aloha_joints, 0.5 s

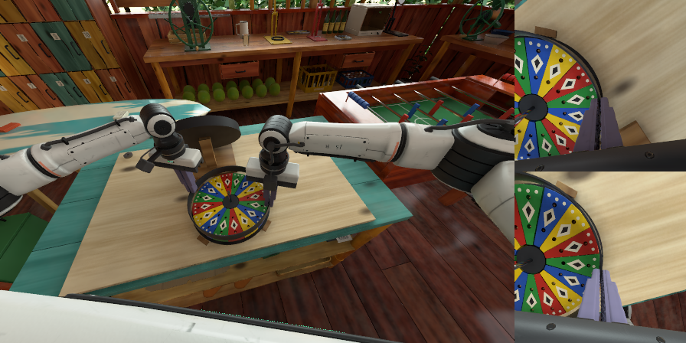R joints 86 11 -98 88 -93 81 83, 437 6 85, -1 0 -100, -9 -100 0, 4. L joints 64 52 -70 102 75 -93 41, 460 271 84, 0 0 -100, 9 100 0, 4. Torso joints 392. Base. Head 7 49. Camera 148 10 558, 65 8 -75, 12 -99 0
[1.123, 0.911, -1.215, 1.776, 1.305, -1.615, 0.723, 0.03, 1.499, 0.190, -1.711, 1.540, -1.630, 1.414, 1.444, 0.03, 0.392, 0.000, 0.000, 0.000, 0.120, 0.851]

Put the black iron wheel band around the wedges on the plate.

[1.113, 0.908, -1.219, 1.765, 1.297, -1.608, 0.720, 0.00, 1.492, 0.189, -1.720, 1.542, -1.645, 1.406, 1.448, 0.00, 0.392, 0.000, 0.000, 0.000, 0.120, 0.851]
